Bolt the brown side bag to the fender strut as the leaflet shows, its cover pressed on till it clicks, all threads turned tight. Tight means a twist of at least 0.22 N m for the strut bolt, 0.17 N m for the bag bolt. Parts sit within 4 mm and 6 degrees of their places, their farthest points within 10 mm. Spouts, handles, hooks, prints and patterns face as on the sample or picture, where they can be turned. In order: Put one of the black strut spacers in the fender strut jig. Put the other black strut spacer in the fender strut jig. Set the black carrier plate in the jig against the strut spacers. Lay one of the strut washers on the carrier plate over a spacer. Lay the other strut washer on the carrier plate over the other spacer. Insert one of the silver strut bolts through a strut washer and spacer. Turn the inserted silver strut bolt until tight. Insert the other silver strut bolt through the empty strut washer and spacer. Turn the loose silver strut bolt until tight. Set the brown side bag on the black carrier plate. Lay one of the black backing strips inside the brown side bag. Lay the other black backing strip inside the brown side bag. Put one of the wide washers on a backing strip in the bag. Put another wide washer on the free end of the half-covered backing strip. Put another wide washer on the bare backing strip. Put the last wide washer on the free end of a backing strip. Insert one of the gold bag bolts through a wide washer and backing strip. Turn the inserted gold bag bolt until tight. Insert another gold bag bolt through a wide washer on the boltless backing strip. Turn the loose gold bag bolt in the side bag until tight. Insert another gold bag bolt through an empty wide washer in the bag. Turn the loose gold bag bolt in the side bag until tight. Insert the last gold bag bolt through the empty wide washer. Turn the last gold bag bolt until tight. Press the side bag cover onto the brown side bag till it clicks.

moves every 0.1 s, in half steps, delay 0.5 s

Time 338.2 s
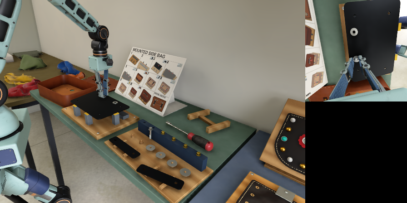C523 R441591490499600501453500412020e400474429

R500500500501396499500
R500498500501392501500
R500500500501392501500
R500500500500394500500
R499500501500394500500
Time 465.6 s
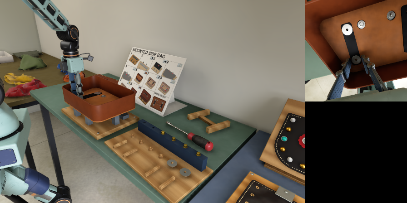C523 R413591478500600501571500429040e387467413

R564470443
R577488433
R580498427
R584500426499502499500
R584500426
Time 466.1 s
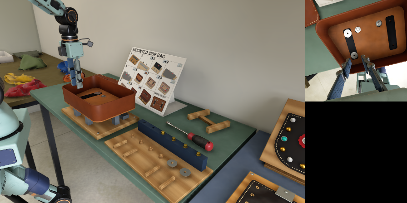C523 R416573475500600501571501429040e377465406

R583500427499502499500
R584500426
R583500427
R583502427499502499500
R584502426
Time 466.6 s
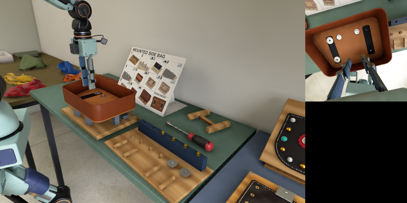C523 R436568458500600501570501429040e376465403

R584500426
R583500427499502499500
R583500427
R584500426
R584500426
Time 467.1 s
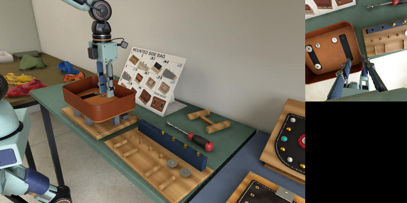C523 R459569437500600501569501428040e385465403

R581500428499502499500
R584500426
R583502427
R584504426
R581508428499502499500e569542470
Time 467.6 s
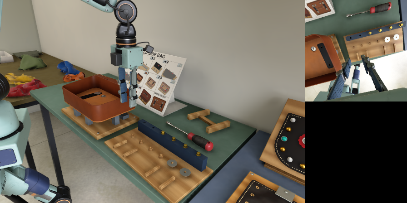C523 R483568417500600501569501427040e401469402

R569524438
R553544451
R535570470
R520590486
R507598496
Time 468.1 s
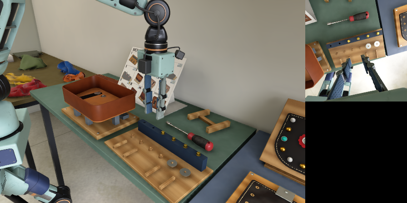C523 R503569399500600501568501427040e420478398

R501596499
R499576501
R499550501
R499524501
hold
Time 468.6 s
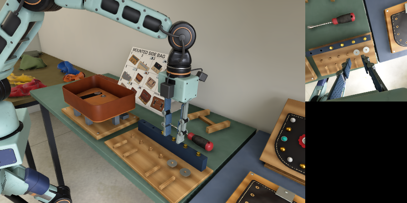C523 R519584386499600501567501426040e435489392

hold
R500512500
R500524500
R500524500
R500516500
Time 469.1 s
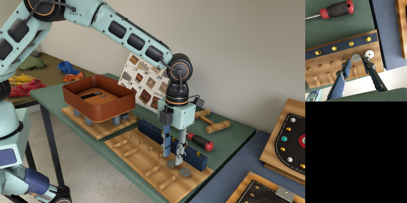C523 R519601385500600501567500426040e440493392

R500508500
hold
R500500500
hold
R500500500500502500490
